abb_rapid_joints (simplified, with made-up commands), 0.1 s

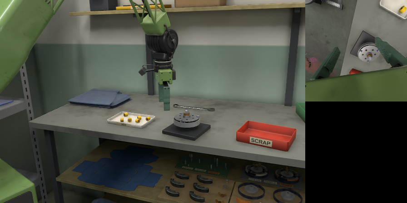R joints -2 39 111 0 30 41, 797 31 148, -1 0 -100, 62 78 0, 104. Torso joints 725. Base. Camera -60 -734 511, 69 66 -30, 68 -73 -4
MoveAbsJ [-2.4,38.7,111.2,0.4,30.4,40.7], v10, fine, tool0;
g_MoveTo 104.0;
Set_torso [725.1];
Set_base [0.0,0.0,0.0];

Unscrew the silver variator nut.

MoveAbsJ [-0.7,40.7,108.5,-0.2,30.8,45.6], v300, fine, tool0;
